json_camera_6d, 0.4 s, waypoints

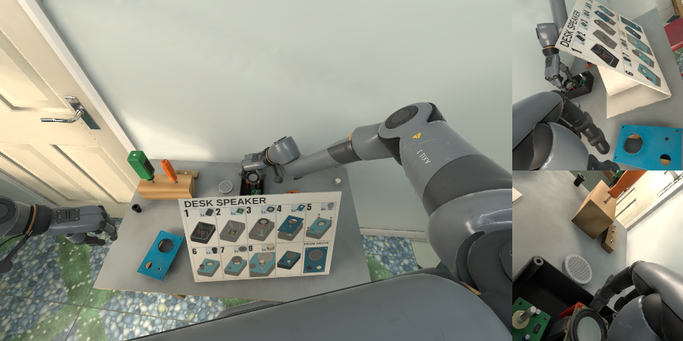R -14 20 856, 0 46 89, -98 -18 10, 31, tips 17 12 124, 26 76 125, 6 44 66, -13 42 58. L -390 172 572, 1 58 81, -90 36 -25, 0, tips 24 -32 124, 25 -60 125, 6 -35 77, -12 -33 67. Base. Head -11 54. Camera 760, 0 -58 -81
{"right": {"position": [-0.014, 0.020, 0.856], "rotation": [-0.204, 0.868, -0.452, -0.979, -0.180, 0.097], "gripper": 0.031, "thumb": [0.017, 0.012, 0.124], "index": [0.026, 0.076, 0.125], "middle": [0.006, 0.044, 0.066], "ring": [-0.013, 0.042, 0.058]}, "left": {"position": [-0.390, 0.172, 0.572], "rotation": [0.438, 0.728, -0.528, -0.899, 0.361, -0.248], "gripper": 0.000, "thumb": [0.024, -0.032, 0.124], "index": [0.025, -0.060, 0.125], "middle": [0.006, -0.035, 0.077], "ring": [-0.012, -0.033, 0.067]}, "base": [0.000, 0.000, 0.000], "head": [-0.200, 0.948]}

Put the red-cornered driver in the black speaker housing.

{"right": {"position": [-0.014, 0.021, 0.856], "rotation": [-0.205, 0.864, -0.459, -0.979, -0.179, 0.099], "gripper": 0.030, "thumb": [0.018, 0.012, 0.124], "index": [0.026, 0.075, 0.125], "middle": [0.006, 0.044, 0.066], "ring": [-0.013, 0.042, 0.058]}, "left": {"position": [-0.390, 0.172, 0.572], "rotation": [0.438, 0.728, -0.528, -0.899, 0.361, -0.248], "gripper": 0.000, "thumb": [0.024, -0.032, 0.124], "index": [0.025, -0.060, 0.125], "middle": [0.006, -0.035, 0.077], "ring": [-0.013, -0.033, 0.067]}, "base": [0.000, 0.000, 0.000], "head": [-0.198, 0.947]}
